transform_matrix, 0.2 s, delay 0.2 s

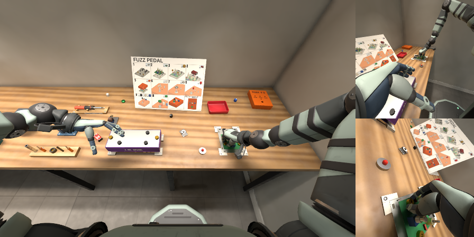R 455 -243 31, 0 0 -100, 87 50 0, 3, tips 10 29 104, 14 52 105, 6 37 62, -8 35 55. L 354 239 225, -56 -51 -66, -67 75 -1, 81, tips 13 10 103, 18 -89 104, 3 -89 105, -11 -90 102. Base. Head 0 52. Camera 130 0 644, 62 0 -78, 0 -100 0
right matrix: -0.500 0.866 0.003 0.455 0.866 0.500 -0.004 -0.243 -0.005 0.001 -1.000 0.031; gripper: 0.003; thumb: 0.010 0.029 0.104; index: 0.014 0.052 0.105; middle: 0.006 0.037 0.062; ring: -0.008 0.035 0.055
left matrix: -0.496 -0.667 -0.556 0.354 -0.434 0.745 -0.506 0.239 0.752 -0.009 -0.659 0.225; gripper: 0.081; thumb: 0.013 0.010 0.103; index: 0.018 -0.089 0.104; middle: 0.003 -0.089 0.105; ring: -0.011 -0.090 0.102
base: 0.000 0.000 0.000
head: -0.001 0.900

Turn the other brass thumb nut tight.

right matrix: -0.499 0.866 0.003 0.455 0.866 0.499 -0.004 -0.243 -0.004 0.001 -1.000 0.031; gripper: 0.010; thumb: 0.012 0.024 0.105; index: 0.013 0.058 0.105; ring: -0.008 0.035 0.054
left matrix: -0.497 -0.667 -0.556 0.354 -0.435 0.745 -0.506 0.239 0.751 -0.009 -0.660 0.225
head: -0.002 0.899
